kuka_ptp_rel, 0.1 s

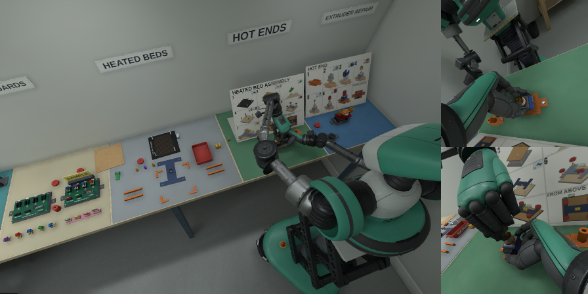R joints 21 16 -39 100 33 -38 58, 495 98 33, 0 85 -52, 100 0 1, 21, tips 17 21 124, 17 71 125, 6 45 63, -10 43 56, -22 42 51. L joints 82 19 -77 54 106 -111 -121, 500 103 83, 0 -1 -100, 94 33 0, 3, tips 16 -33 124, 16 -58 126, 7 -45 63, -10 -42 57, -22 -41 52. Torso joints 276. Base. Camera -85 590 1061, 54 -15 -83, -31 -95 -3

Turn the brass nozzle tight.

R: GRIP(5.8)
L: PTP_REL {A1 -0.21, A2 1.24, A3 0.28, A4 1.24, A5 1.00, A6 1.69, A7 3.65}
L: GRIP(4.6)
L: SET_thumb({thumb_x 0.0, thumb_y 1.2, thumb_z 0.1})
L: SET_index({index_x -0.1, index_y -2.2, index_z 0.3})
